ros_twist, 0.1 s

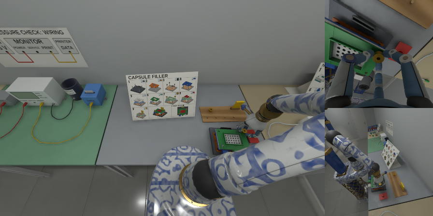R 311 -307 99, 0 0 -100, -8 -100 0, 24, tips 0 -21 147, 17 10 147, -17 9 147. Base. Head 0 55. Camera 12 151 751, 57 0 -82, 0 -100 0

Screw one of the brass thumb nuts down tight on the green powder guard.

twist: {linear: {x: 0.000, y: 0.000, z: 0.000}, angular: {x: 0.00, y: 0.00, z: 0.00}}
gripper: {position: 0.006}
thumb: {thumb_x: 0.000, thumb_y: 0.083, thumb_z: -0.062}
index: {index_x: -0.112, index_y: -0.064, index_z: -0.090}
middle: {middle_x: 0.104, middle_y: -0.064, middle_z: -0.090}
cmd_vel: {linear: {x: 0.000, y: 0.000}, angular: {z: 0.00}}
head: {pan: 0.00, tilt: 0.00}
